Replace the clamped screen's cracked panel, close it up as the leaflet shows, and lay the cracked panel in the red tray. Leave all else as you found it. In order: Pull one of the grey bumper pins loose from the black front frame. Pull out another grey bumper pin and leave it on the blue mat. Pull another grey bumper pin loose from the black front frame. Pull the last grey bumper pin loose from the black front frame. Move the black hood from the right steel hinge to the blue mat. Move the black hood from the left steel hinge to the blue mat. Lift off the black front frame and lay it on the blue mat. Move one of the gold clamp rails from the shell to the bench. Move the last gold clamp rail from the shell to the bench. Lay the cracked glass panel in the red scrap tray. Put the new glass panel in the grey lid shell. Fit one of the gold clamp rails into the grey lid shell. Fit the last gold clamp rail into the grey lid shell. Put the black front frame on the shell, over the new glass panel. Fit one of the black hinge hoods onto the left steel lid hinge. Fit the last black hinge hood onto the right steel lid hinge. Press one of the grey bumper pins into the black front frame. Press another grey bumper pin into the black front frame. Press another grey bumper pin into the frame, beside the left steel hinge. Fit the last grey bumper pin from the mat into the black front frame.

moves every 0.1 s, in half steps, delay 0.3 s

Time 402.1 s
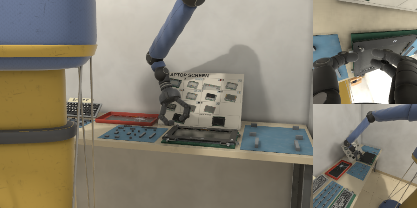C510 R527598683527586456588460475031t500473659i515526660m485526660e538448653

R501496497517528499500
R499496498517528499500
R503496497518530496500
R501496497518530496500e533496466
R503498497519532498500
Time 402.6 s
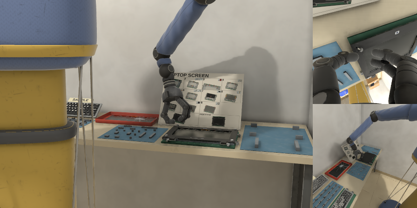C510 R527598683519591463577463449031t500473659i515526660m485526660e548446644

R502498499519530498500
R501498497519530498500
R501496497516524497500
R501498497512518497500
R497504499506512499500
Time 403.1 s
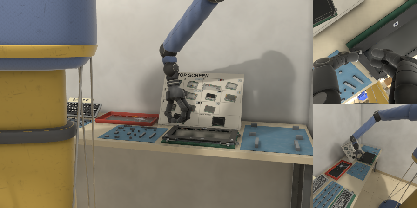C510 R528598683512596475557472423031t500473659i515526660m485526660e558445634

R499508498
R501506497
hold
hold
hold
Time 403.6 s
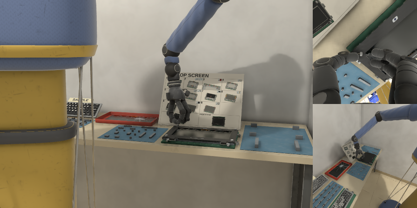C510 R528599683511597480546477414031t500473659i515526660m485526660e562446629

R491498508
R486498519
R488498516
hold
hold
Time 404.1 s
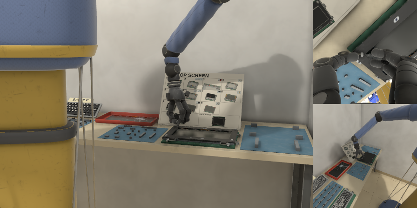C510 R528600684511597480547477414031t500473659i515526660m485526660e562446630

hold
R503496488
R508496479
R508498479
R505498487
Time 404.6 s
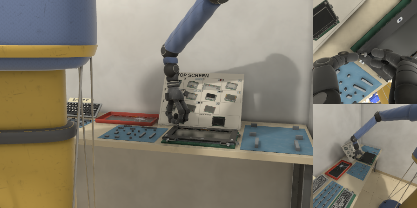C510 R527600686511597480547477414031t500473659i515526660m485526660e560447631

R501500493
R499500498
R497502499
hold
R497500499
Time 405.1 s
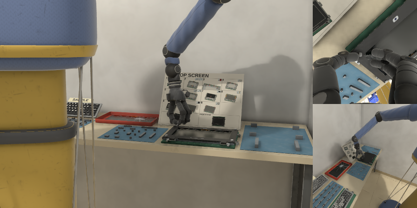C510 R528600683511597480547477415031t500473659i515526660m485526660e562447629

hold
R496498500
hold
hold
hold
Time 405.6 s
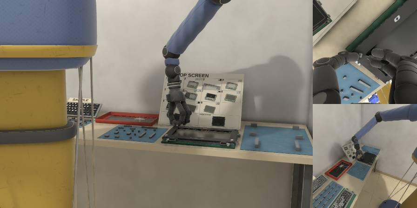C510 R528601683511597480547477414031t500473659i515526660m485526660e562447629

hold
R497498499
hold
R496498500
hold
R498498501
R498498501
Re494498507
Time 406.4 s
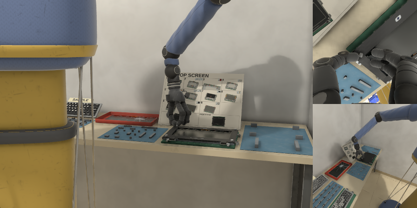C510 R528602683511597480547477414031t500473659i515526660m485526660e561448630

hold
hold
hold
R497496499
R496492502
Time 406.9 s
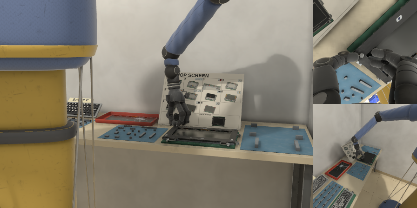C510 R528602684511597480547477414031t500473659i515526660m485526660e561447631

R495486502
R496482502t500504500i500496500m500496500
R496480500t500505500i500495500m500495500
R497480499502502499500i500495500m500495500
R497486499502508499500t500503500i500495500m500495500
R497492499502516499500t500503500
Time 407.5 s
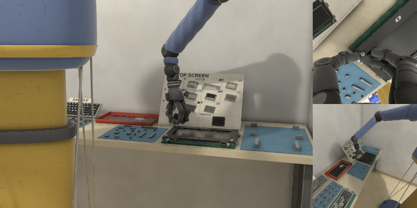C510 R527600684511597480547477414027t500475659i515524660m485524660e561446631

R497496499504526498500t500498500i500499500m500499500
R497498499505532498500t500500499i500499499m500499499
R496498500505536498500t500502500i500499500m500499500
R494496501506538499500t500502500i500499500m500499500
R495496502506540499500t500501500i500499500m500499500
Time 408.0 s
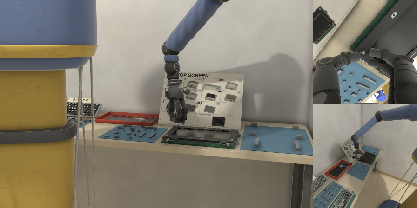C510 R527598685509598481534479408018t500478659i515519660m485519660e562446629

R495496502506538499500t500501500i500500501m500500501
R494498501505538498500e505504491
R494498501505538498500m500501500
R495498502506538499500
R498498501506538499500
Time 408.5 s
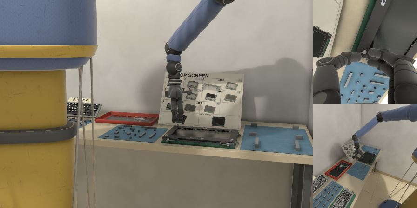C510 R526598686504599484501484401015t500480659i515518660m485518660e565447625

R500498500505538498500i500500499
R498498501505538498500
R498498501506538499500
R497498499508540499500
R497498499507538497500e508502488
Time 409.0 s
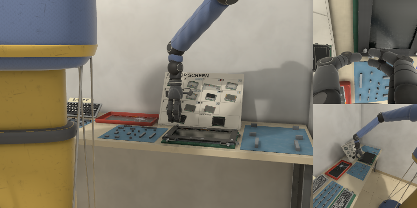C510 R525598687501599488466489407015t500481659i515518660m485518660e567449622

R497498499505538498500
R498496501506538499500
R502498499506538499500
R502498499506538499500
R500498500505538498500
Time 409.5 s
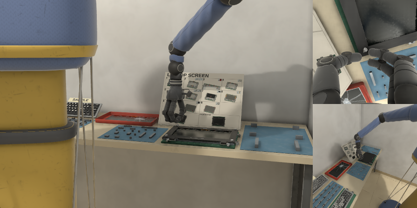C510 R525599688500600493438494421015t500481659i515518660m485518660e570449618

R499500498505534498500
R498498501505528498500
R500498500504520498500
R499498498503512501500
hold
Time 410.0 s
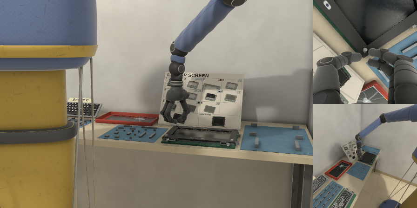C510 R525599688500600499414499449015t500481659i515518660m485518660e572451614

R498496496500502500500
hold
R497496499
R502496499
R518498496
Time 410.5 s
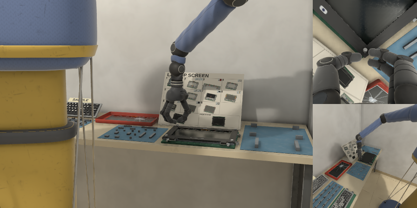C510 R525599688500600500410500456015t500481659i515518660m485518660e573451612

R534500494e507492491
R529506492
R512512493
R498512496
R496506502
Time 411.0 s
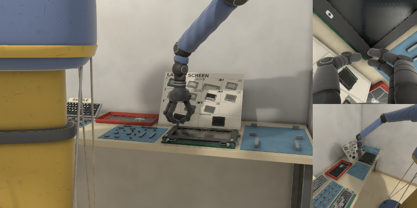C510 R530600688500600500410500456015t500481659i515518660m485518660e573450611

R496500502
R496498502
R495496504
R495494504
R493492505
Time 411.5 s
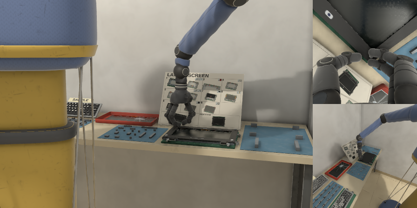C510 R531602688500600500410500456015t500481659i515518660m485518660e573451612

R495494504
R497496503
R497496499
R498494496
R499494494
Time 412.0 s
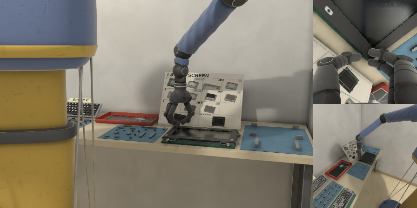C510 R530602689500600500410500456015t500481659i515518660m485518660e572451613

R501492493
R501488493
R498484496
R494484501
R478488501
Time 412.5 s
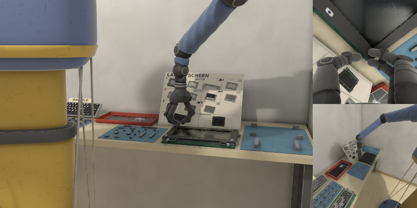C510 R530601689500600500410500456015t500481659i515518660m485518660e573451612

R464492498
R468494497
hold
hold
hold
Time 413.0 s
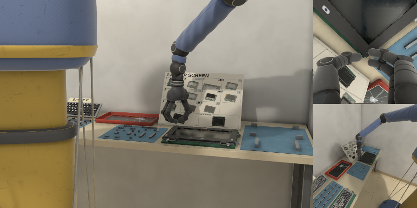C510 R526599689500600500410500456015t500481659i515518660m485518660e573451613

R499484498t500492500i500508500m500507500
R497472499t500495500i500505500m500504500
R494464501500504500500t500488501i500511500m500511500
R491468500500510500500t500488501i500512500m500512500
R487476501500522500500
